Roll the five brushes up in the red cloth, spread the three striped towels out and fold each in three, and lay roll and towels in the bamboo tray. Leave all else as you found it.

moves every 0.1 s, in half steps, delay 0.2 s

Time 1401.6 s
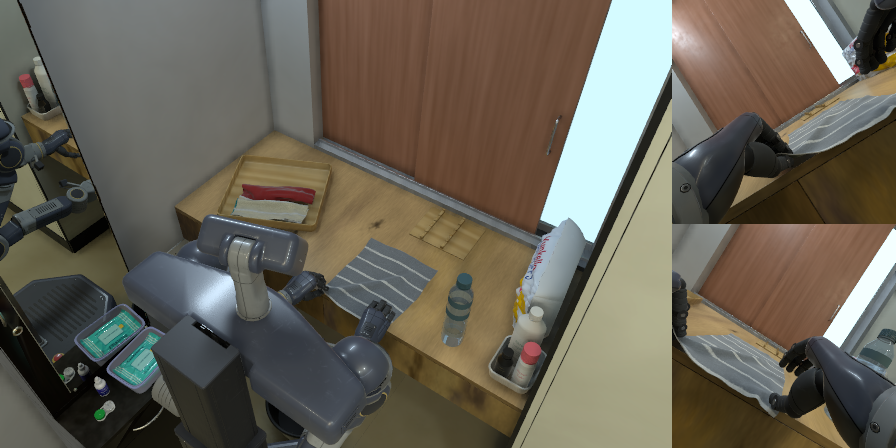C546 R521848492526571565537430561042t515518624i521575625m504575625r487576622l472578610e471830369 L484856523557569546453572450000t514462626i519450625m503451626r487453621l473451609e397832426

Re546514485
R499502496i500501500r500499500e545512487
R492510488501500499500t500505500i500498500m500499500e528502480
R487522480503500497500t500501500i500499500e521494473
R486528478506500497500t500506499i500497500e531496472
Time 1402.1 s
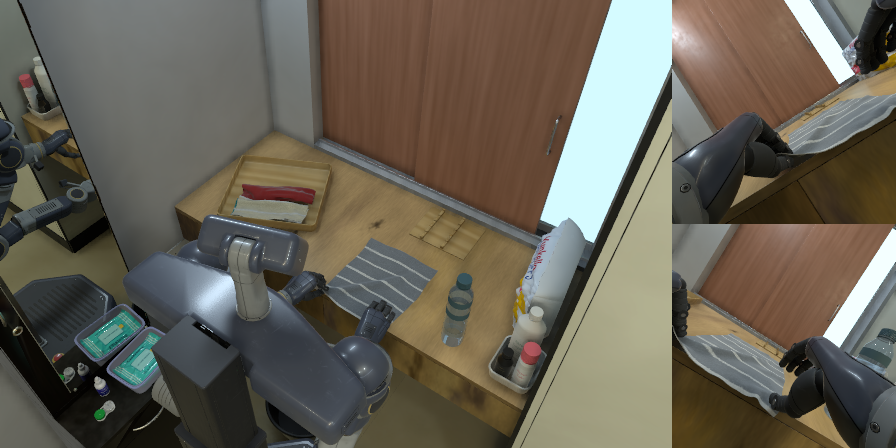C546 R520849491526570566536429561042t515519624i521576625m504575625r487575622l472578610e483833364 L484856523557569546453572450000t514462626i519450625m503451626r487453621l473451609e397832426

R488530484507500496500t500498500i500500501e541500479
R493530493507502496500
R496530496506502497500i500501500
R497530497506500497500
R499526499506498497500
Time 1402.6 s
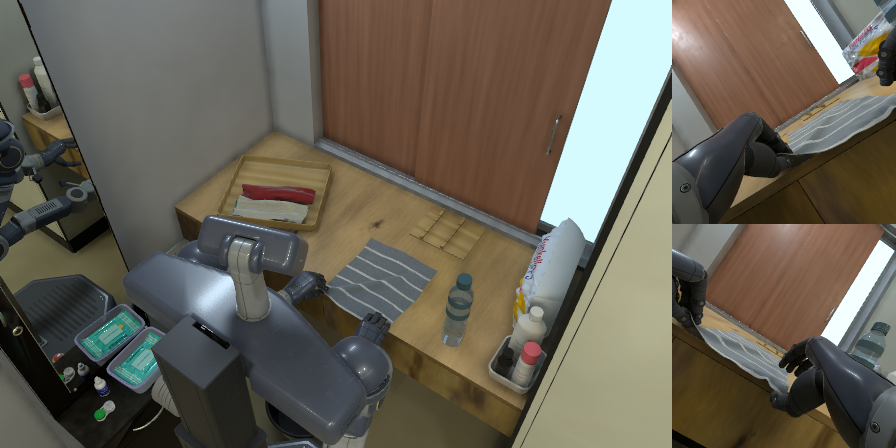C546 R518857487529566570534425556040t515520624i521574626m504574625r487575622l472578610e493833359 L484856523557569546453572450000t514462626i519450625m503451626r487453621l473451609e397832426

R500516500
hold
hold
hold
R501500504501500499500
R501500510
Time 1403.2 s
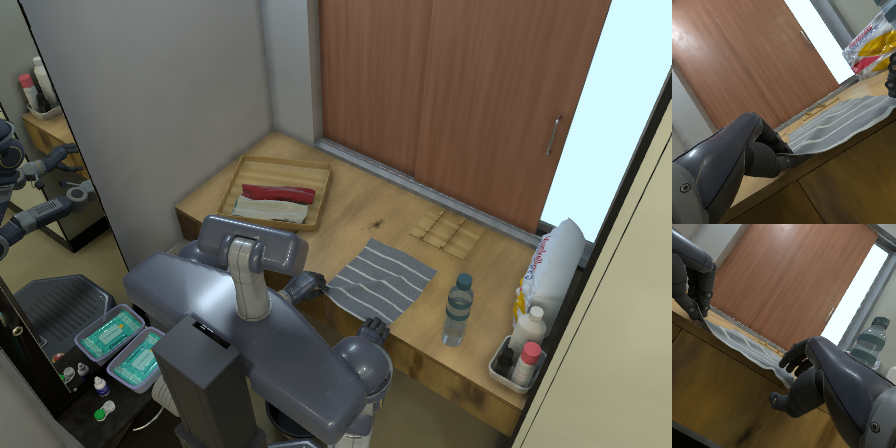C546 R517861487529563572533423555040t515519624i521575625m504574625r487575622l472578610e497834360 L484856523557569546453572450000t514462626i519450625m503451626r487453621l473451609e397832426

R501500513
R502500514
R502502514499500501500
R502500514m500501500r500499500l501498500
R504500513t500505500i500497500m500499500
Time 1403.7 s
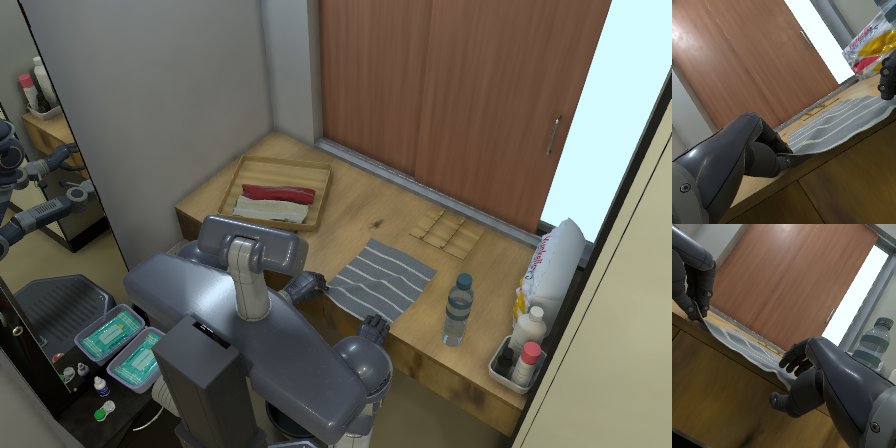C546 R518861490529563572533423554040t515519624i521575625m504574625r487575622l472578610e497835362 L484856523557569546453572450000t514462626i519450625m503451626r487453621l473451609e397832426

R507500510t500502500i500498500m500498500r500498500
R507500510501502499500t501507499i500497500m500498500l500499500
R507502510t500501500m500498500r500498500l500499500
R507502510501500499500t500504500i500498500m500499500l500498500
R507500510t500509499i500495499m500498500r500496500l500496500
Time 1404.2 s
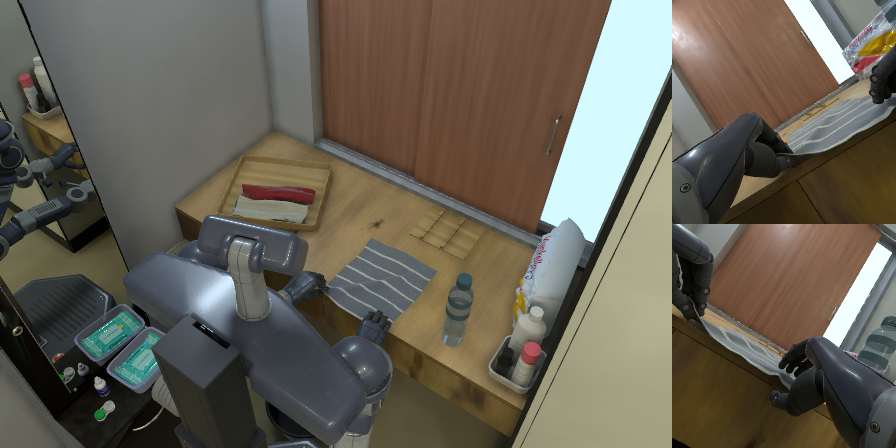C546 R519861494530563572533423554034t515524624i521572625m504573625r487573622l473576610e498837367 L484856523557569546453572450000t514462626i519450625m503451626r487453621l473451609e397832426

R505502506493500504500t500499500i500499500m500501500
R503502503485500508500t500506499i500496500m500498500r500495500l500495500
R500500500493500504500i500497500m500497500r500495500l500495500
R497500494506500497500
R496500493513500494500i500498500r500497500l500497500
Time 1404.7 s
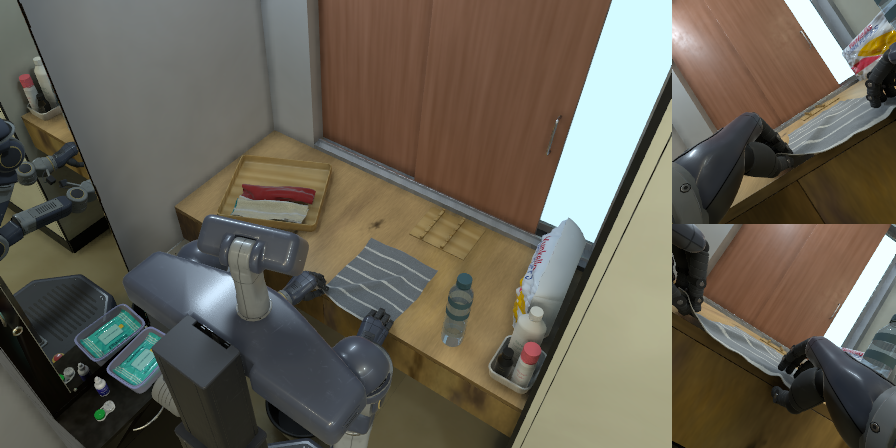C546 R521862496528568568535427558026t515529624i521568625m504571625r487568622l473570610e496838368 L484856523557569546453572450000t514462626i519450625m503451626r487453621l473451609e397832426

R496500493515500492500t500503500i500498500m500498500r500497500l500497500
R497500494515500492500t500503500i500497500m500498500
R497498494516500491500t500504499i500496499m500497500r500498500l500498500
R495498494518500490500t500506499i500496499m500497500r500498500l500498500
R495500494515500489500t501506498i500496499m500496499r500497500l500497500
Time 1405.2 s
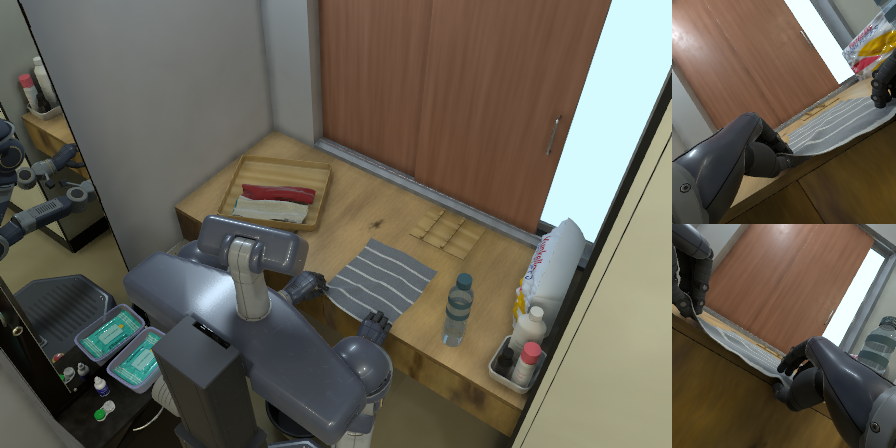C546 R520862495532557575530418549016t515534623i521563625m504567625r487563622l472565610e501838367 L484856523557569546453572450000t514462626i519450625m503451626r487453621l473451609e397832426

R499498496504500496500t501506498i500496499
R501494499496500504500t501506498i500496499m500497499r500498500l500498500
R503492500491500505500t500505499m500498500
R503492500491500505500t500499501i500500501m500499501r500499500
R506494497493500504500t499496502i500502501m500500501r500499500l500499500
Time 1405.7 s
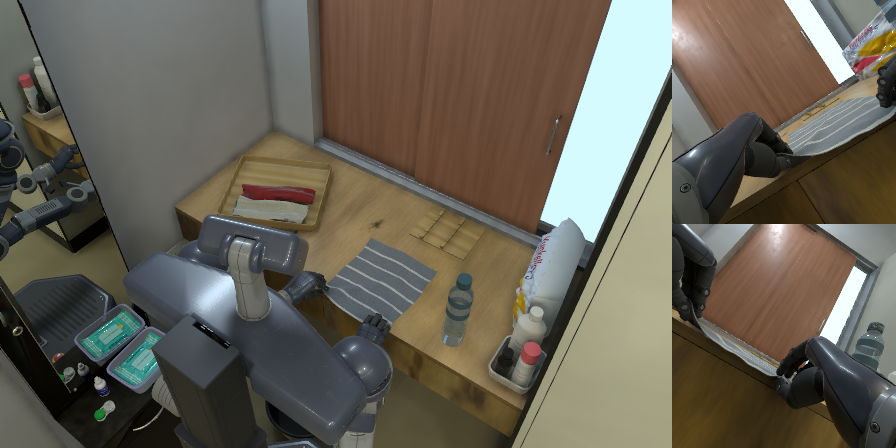C546 R520861494534552578527415545004t516542621i521557623m504562624r487560622l472562610e502838367 L484856523557569546453572450000t514462626i519450625m503451626r487453621l473451609e397832426

R509496495t499497501i500501501r500498500l500498500
R510498493499500501500t499499501m500499500r500498500l500497500e489496494
R509498492499500501500t499493502i500502501r500503500l500503500
R509498492497500503500
R507498493t499499502i500498501m500497501r500495500l500495500
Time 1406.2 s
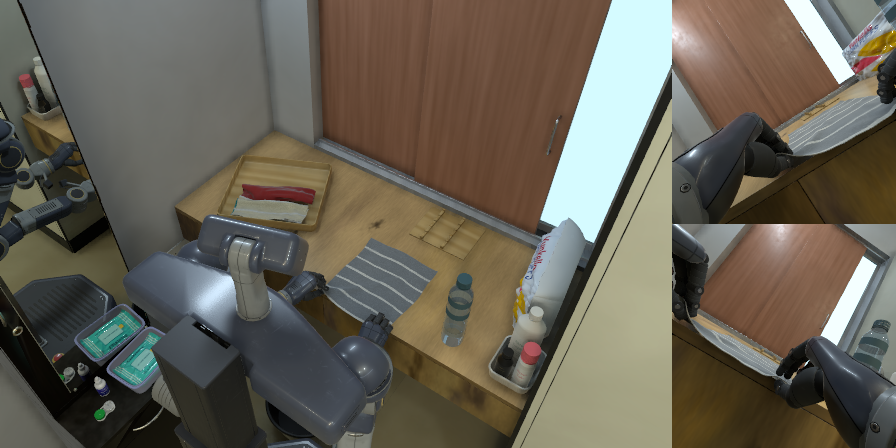C546 R522860493532557576530418549007t516538623i521559625m504562625r487558622l472559610e499837365 L484856523556569546453572450000t514462626i519450625m503451626r487453621l473451609e397832426

R503498494499500501500t500504500i500496500m500496500r500494500l500494500
R499498496t500506500i500495500m500496500l500493499
R499498496497500500500t500506500i500494500m500495500r500494499l501493499
R499500496t500505500i500495500m500496500r500494500
R497500497499500501500t500505500i500494500m500495500l500495500
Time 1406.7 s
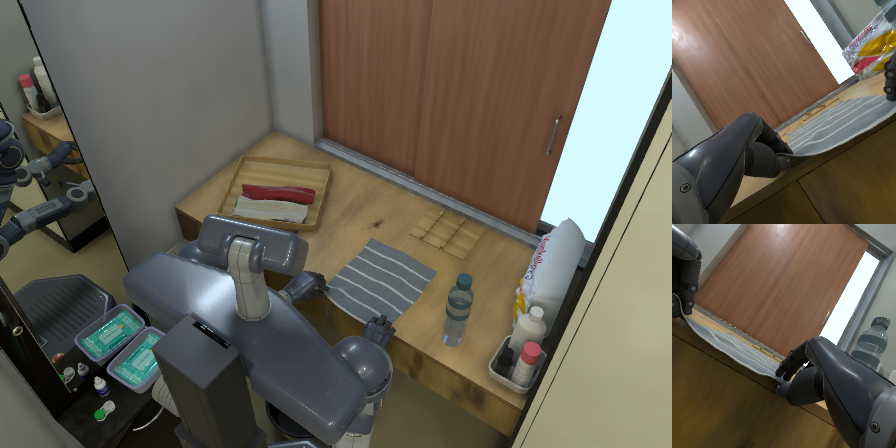C546 R523860492531559575531419550004t515538624i521556625m504557625r487554622l472555609e498836364 L484856523557569546453572450000t514462626i519450625m503451626r487453621l473451609e397832426

R497500497497500503500t500507500i500493499m500495500r500496500l500497500
R497500497i500493498m500495500
Rt500506499m500494499
Rt501511497m500497498r501497499
Rt502522493i498490497m500494497
